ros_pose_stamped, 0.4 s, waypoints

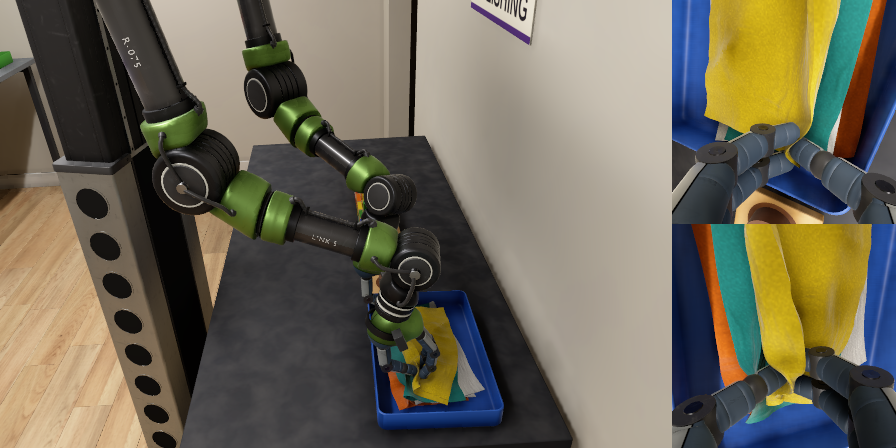R 478 -188 42, 30 15 -94, 88 33 34, 0, tips 0 -5 141, 12 7 144, -12 9 145. L 424 -18 45, 34 5 -94, -88 -34 -34, 0, tips 0 12 142, 12 3 145, -12 1 143. Base. Camera 525 -880 737, -21 84 -50, 98 22 -5
right_pose: {position: {x: 0.4784, y: -0.1882, z: 0.0420}, orientation: {x: 0.559, y: 0.811, z: 0.152, w: 0.083}}
right_gripper: {position: 0.0000}
right_thumb: {thumb_x: 0.0000, thumb_y: -0.0049, thumb_z: 0.1409}
right_index: {index_x: 0.0115, index_y: 0.0073, index_z: 0.1442}
right_middle: {middle_x: -0.0115, middle_y: 0.0086, middle_z: 0.1450}
left_pose: {position: {x: 0.4235, y: -0.0183, z: 0.0448}, orientation: {x: -0.809, y: 0.561, z: -0.128, w: 0.120}}
left_gripper: {position: 0.0000}
left_thumb: {thumb_x: 0.0000, thumb_y: 0.0125, thumb_z: 0.1425}
left_index: {index_x: 0.0115, index_y: 0.0028, index_z: 0.1445}
left_middle: {middle_x: -0.0115, middle_y: 0.0014, middle_z: 0.1429}
base: {forward: 0.0000, left: 0.0000, turn_left: 0.000}

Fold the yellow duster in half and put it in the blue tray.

right_pose: {position: {x: 0.4932, y: -0.1824, z: 0.0501}, orientation: {x: 0.537, y: 0.825, z: 0.155, w: 0.079}}
right_thumb: {thumb_x: 0.0000, thumb_y: 0.0130, thumb_z: 0.1308}
right_index: {index_x: 0.0115, index_y: -0.0090, index_z: 0.1361}
right_middle: {middle_x: -0.0115, middle_y: -0.0099, middle_z: 0.1360}
left_pose: {position: {x: 0.4234, y: -0.0184, z: 0.0449}, orientation: {x: -0.809, y: 0.561, z: -0.128, w: 0.120}}
left_thumb: {thumb_x: 0.0000, thumb_y: -0.0081, thumb_z: 0.1311}
left_index: {index_x: 0.0115, index_y: 0.0197, index_z: 0.1335}
left_middle: {middle_x: -0.0115, middle_y: 0.0152, middle_z: 0.1349}
base: {forward: 0.0000, left: 0.0001, turn_left: 0.000}
